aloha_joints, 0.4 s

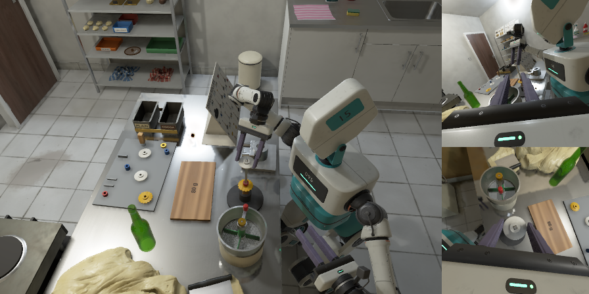R joints 128 52 -69 117 -62 98 43, 352 -152 273, 41 27 -87, 55 -83 0, 66. L joints 48 57 1 98 -33 89 -47, 361 230 328, -5 -100 -7, -98 6 -18, 32. Torso joints 203. Base. Camera 781 549 1210, -29 -63 -72, -90 44 -3
[0.845, 1.003, 0.016, 1.710, -0.571, 1.549, -0.816, 0.25, 2.242, 0.909, -1.203, 2.048, -1.080, 1.718, 0.746, 0.51, 0.203, 0.000, 0.000, 0.000]

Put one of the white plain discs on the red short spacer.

[0.851, 1.003, 0.013, 1.708, -0.570, 1.550, -0.814, 0.25, 2.125, 1.027, -1.281, 2.287, -1.187, 1.556, 0.791, 0.44, 0.202, 0.000, 0.000, 0.000]
